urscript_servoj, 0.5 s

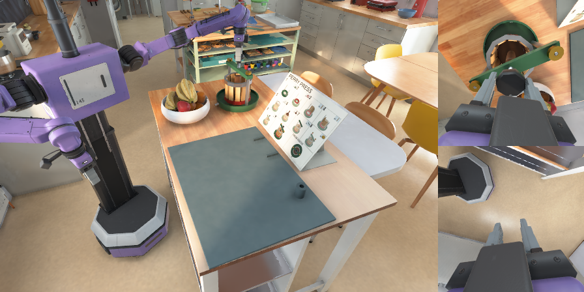R joints 119 59 57 119 -52 -87 -10, 440 -213 1034, 0 8 -100, 100 0 0, 38. L joints 151 82 48 53 -41 -140 53, 369 725 1186, 0 0 -100, 51 -86 0, 57. Torso joints 827. Base. Camera 1188 -368 1674, -51 58 -64, 75 66 -1
servoj([2.0822, 1.0235, 1.0004, 2.0747, -0.9132, -1.5150, -0.1812]) # right
rq_move(152) # right
servoj([2.6350, 1.4277, 0.8345, 0.9306, -0.7183, -2.4485, 0.9183]) # left
rq_move(100) # left
set_torso([0.827])
set_base([0.000, 0.000, 0.0000])

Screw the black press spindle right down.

servoj([2.0801, 1.0219, 1.0005, 2.0707, -0.9126, -1.5143, -0.1841]) # right
servoj([2.5622, 1.4293, 0.9131, 0.9249, -0.7258, -2.4531, -0.2700]) # left
rq_move(127) # left
set_base([0.000, 0.000, -0.0001])
